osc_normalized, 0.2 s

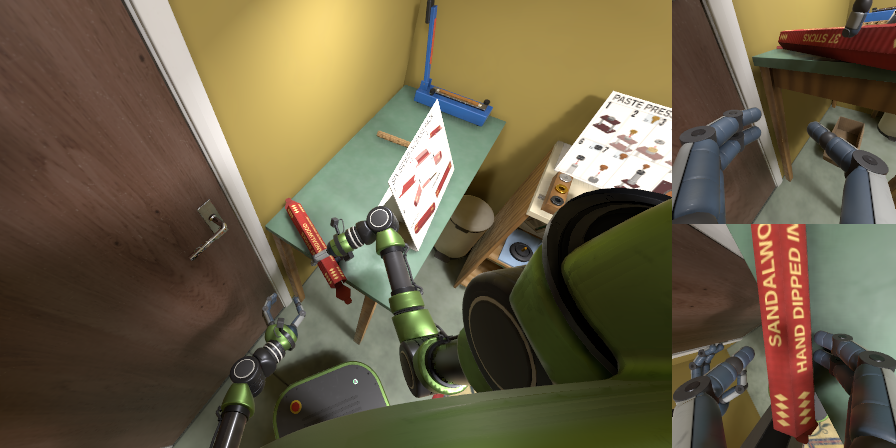R 470 -127 857, 20 40 -89, 15 -91 -38, 65, tips 0 -42 145, 12 41 147, -12 40 147. L 409 30 794, 92 -29 -26, -34 -92 -20, 50, tips 0 34 145, 12 -33 146, -12 -33 146. Base. Head -20 57. Camera 97 -24 1660, 51 -19 -84, -34 -94 0

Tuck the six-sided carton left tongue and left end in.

[0.000, 0.000, 0.000, 0.000, 0.000, 0.000, -0.04, 0.000, 0.000, 0.000, 0.000, 0.000, 0.000, 0.000, 0.000, 0.000, 0.000, 0.000, 0.000, 0.000, 0.000, 0.000, 0.20, 0.000, 0.000, 0.000, 0.000, 0.000, 0.000, 0.000, 0.000, 0.000, 0.000, 0.000, 0.000, 0.000, 0.000]
